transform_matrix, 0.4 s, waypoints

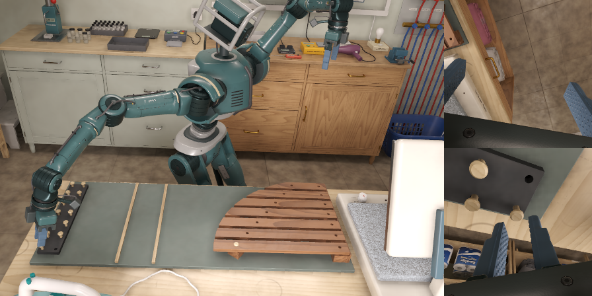R -121 -831 66, -13 -24 -96, 88 -47 -1, 25. L 414 117 451, 1 0 -100, 0 100 0, 110. Base. Camera 708 -1306 952, -38 75 -55, 87 48 5
right matrix: 0.447 0.885 -0.134 -0.121 0.851 -0.466 -0.241 -0.831 -0.276 -0.006 -0.961 0.066; gripper: 0.025
left matrix: -1.000 0.000 0.005 0.414 0.000 1.000 0.000 0.117 -0.005 0.000 -1.000 0.451; gripper: 0.110
base: 0.000 0.000 0.000

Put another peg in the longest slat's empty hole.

right matrix: 0.447 0.885 -0.134 -0.120 0.851 -0.466 -0.242 -0.831 -0.276 -0.006 -0.961 0.046
